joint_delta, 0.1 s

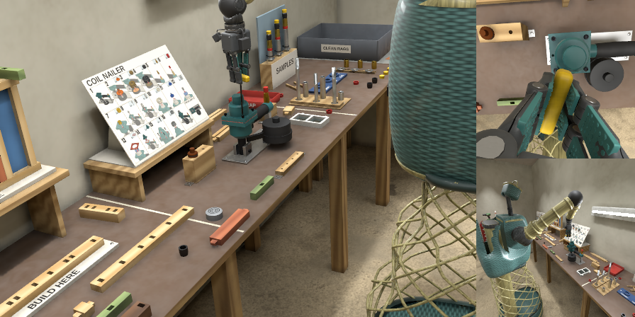R joints 136 32 40 111 122 61 82, 689 -152 301, 0 0 -100, -49 -87 0, 17. Torso joints 654. Base. Camera 13 1521 845, 35 -84 -42, -93 -35 -9

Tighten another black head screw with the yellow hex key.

R470527544499466534252483 B500500500
